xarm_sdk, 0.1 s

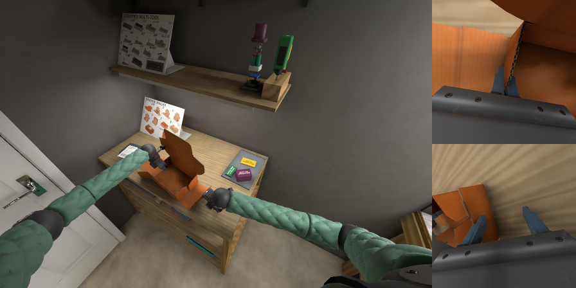R 588 -52 47, 44 21 -87, -65 -59 -47, 74. L 895 217 17, 18 -21 -96, -76 -65 0, 3. Base. Camera 142 -14 853, 74 -12 -66, -16 -99 0
right.set_servo_cartesian([587.5, -52.1, 46.9, -151.4, -7.0, -51.8])
right.set_gripper_position(570)
left.set_servo_cartesian([894.8, 216.7, 17.0, -179.8, -16.2, -49.4])
left.set_gripper_position(20)
base.move(0.0, 0.0, 0.0)

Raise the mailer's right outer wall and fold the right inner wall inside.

right.set_servo_cartesian([601.3, -40.9, 66.5, -149.7, -6.8, -52.1])
right.set_gripper_position(574)
left.set_servo_cartesian([892.4, 216.1, 2.7, -179.9, -15.9, -49.7])
left.set_gripper_position(0)
base.move(-0.1, -0.1, 0.0)
